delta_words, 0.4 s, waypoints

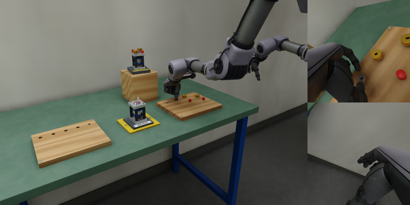R 570 420 1344, 20 97 10, -17 -7 98, 96, tips 15 -12 123, 26 105 124, 5 106 125, -16 106 122, -40 102 103. L 99 485 1171, 0 100 0, 16 0 -99, 14, tips 15 -27 109, 23 -67 110, 5 -44 74, -11 -40 66, -27 -38 60. Base. Camera 1365, -1 40 92, 100 3 0

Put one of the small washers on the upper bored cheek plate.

R right 0 L down 4 tipaway 0 close 3t500497500i500503500m500500500r500500499l500500500
